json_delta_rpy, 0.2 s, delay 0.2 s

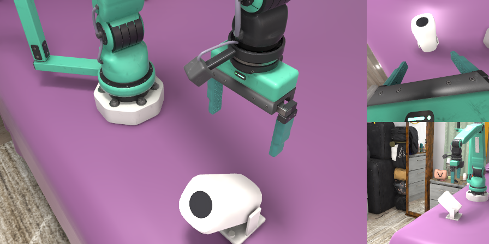R 297 283 260, 0 0 -100, -61 -79 0, 110. Camera 714 264 674, -70 -12 -71, -17 99 -1

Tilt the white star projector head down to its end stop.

{"done": true}
